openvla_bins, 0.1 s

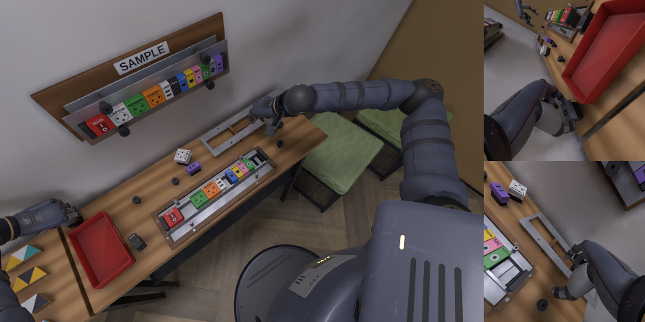R 70 -118 760, 10 40 91, -79 -52 31, 44, tips 15 7 124, 15 87 125, 7 44 72, -10 41 63, -22 39 57. L -522 175 678, -16 20 97, -86 46 -24, 27, tips 15 -16 125, 15 -72 126, 7 -44 74, -10 -40 66, -22 -39 59. Base. Camera 711, -2 -48 -88

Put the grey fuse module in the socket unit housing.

128 110 137 134 123 111 117 128 128 128 128 128 128 128 128 128 128 128 128 128 128 128 128 126 124 128 128 128 29 128 122 126 128 133 126 128 128 128 128 129 127 128 128 128 128 128 128
